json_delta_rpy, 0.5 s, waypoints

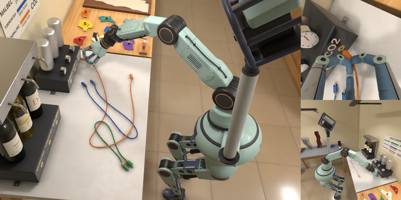R 730 -102 821, 61 22 -76, -71 -28 -65, 2, tips 0 -6 129, 10 4 134, -10 3 134. Base. Camera 122 913 1831, 13 -65 -75, -94 -33 12

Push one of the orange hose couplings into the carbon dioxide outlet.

{"arm": {"position": {"x": 8.1, "y": 2.3, "z": 0.3}, "rotation": {"roll": 0.0, "pitch": 0.0, "yaw": -0.4}, "grip": 0.00, "thumb": {"thumb_x": 0.0, "thumb_y": 1.2, "thumb_z": -0.2}, "index": {"index_x": -10.0, "index_y": -4.1, "index_z": -7.1}, "middle": {"middle_x": 11.0, "middle_y": -3.0, "middle_z": -7.2}}, "base": {"forward": -0.6, "left": -0.2, "turn_left": 0.0}}
